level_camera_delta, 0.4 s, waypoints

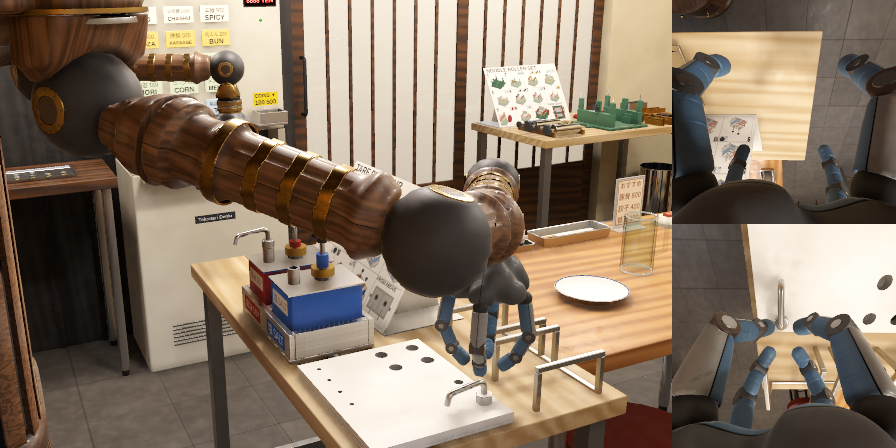R 224 560 1109, -1 100 1, 34 0 94, 41, tips 0 -30 179, 30 0 179, 0 30 179, -31 0 179. L -255 445 1819, 1 100 -1, -93 1 36, 176, tips 0 98 179, 97 0 179, 0 -98 179, -98 0 179. Base. Camera 639, -1 29 96, 100 2 0

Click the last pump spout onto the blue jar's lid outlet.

R504503496500500499499t500499501i500500500m500500500r500500500 L500500501500500500501t500500500i500500500m501499500r500501500 B500500500
